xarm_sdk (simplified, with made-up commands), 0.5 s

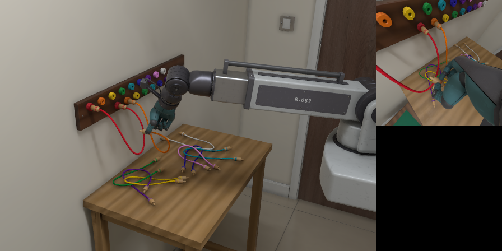R 679 185 233, 29 41 -86, 38 -88 -30, 0, tips 18 36 106, 19 58 103, 7 32 70, -8 29 64, -17 31 56. Base. Camera 110 1177 784, 36 -84 -42, -92 -40 1
arm.set_servo_cartesian([678.6, 184.8, 233.4, -161.1, -24.4, 15.2])
arm.set_gripper_position(0)
arm.move_thumb(18.5, 35.8, 105.8)
arm.move_index(19.0, 57.8, 103.3)
arm.move_middle(6.9, 32.5, 69.5)
arm.move_ring(-7.8, 28.9, 64.0)
arm.move_little(-17.1, 31.4, 56.3)
base.move(0.0, 0.0, 0.0)

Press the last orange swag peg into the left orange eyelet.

arm.set_servo_cartesian([758.6, 196.6, 297.3, -158.3, -25.1, -9.2])
arm.set_gripper_position(3)
arm.move_thumb(22.2, 63.6, 80.2)
arm.move_index(25.6, 33.4, 80.7)
arm.move_middle(6.9, 32.5, 69.7)
arm.move_ring(-8.0, 29.1, 63.0)
arm.move_little(-16.7, 31.4, 56.9)
base.move(-0.1, 0.1, 0.0)
